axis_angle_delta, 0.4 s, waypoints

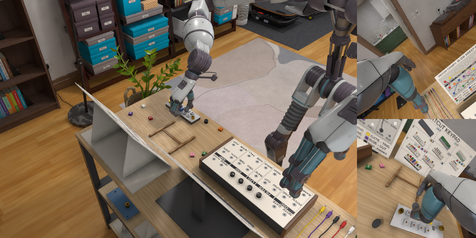R 642 -224 57, 0 1 -100, 99 11 1, 12, tips 25 34 137, 26 79 136, 9 54 92. L 771 486 484, 0 0 -100, -100 0 0, 119, tips 22 14 152, 30 -130 154, 6 -130 154. Base. Camera 1186 668 936, -38 -65 -66, -86 52 -1

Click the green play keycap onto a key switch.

right position: 2.1 16.7 -0.7; rotation: -0.05 0.03 1.00 4.6; gripper: 0.9; thumb: -0.1 0.3 -0.4; index: 0.0 0.0 0.0; middle: 0.0 0.0 0.0
left position: 0.0 0.1 -0.1; rotation: -0.99 0.15 -0.02 0.1
base: 0.0 0.0 0.0
